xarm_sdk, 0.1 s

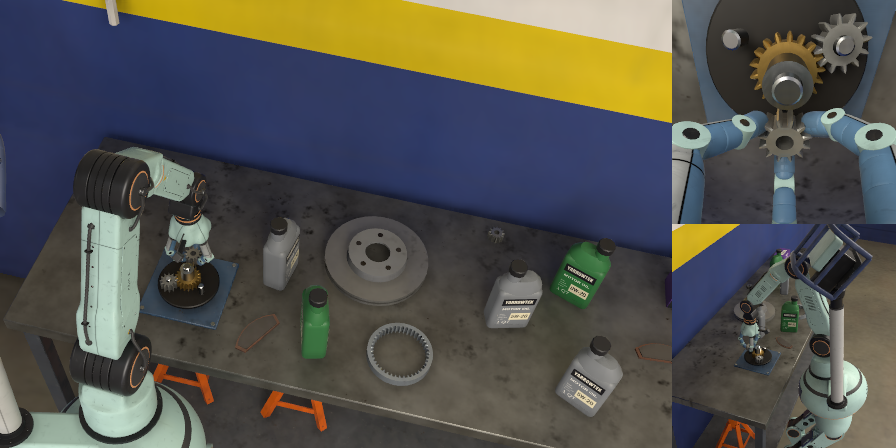R 340 -105 956, 1 -1 -100, 64 77 0, 31, tips 0 -23 146, 20 13 146, -20 12 146. Base. Camera -780 -328 2534, 61 -6 -79, 0 -100 7
arm.set_servo_cartesian([339.7, -104.7, 956.5, 180.0, 0.9, 140.4])
arm.set_gripper_position(182)
arm.move_thumb(0.0, -22.6, 145.7)
arm.move_index(19.8, 12.8, 145.6)
arm.move_middle(-20.2, 12.1, 146.5)
base.move(0.0, 0.0, 0.0)

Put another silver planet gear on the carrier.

arm.set_servo_cartesian([339.7, -104.6, 951.6, 180.0, 1.0, 140.4])
arm.set_gripper_position(96)
arm.move_thumb(0.0, -10.0, 140.3)
arm.move_index(3.1, 4.9, 137.6)
arm.move_middle(-1.2, 2.1, 136.8)
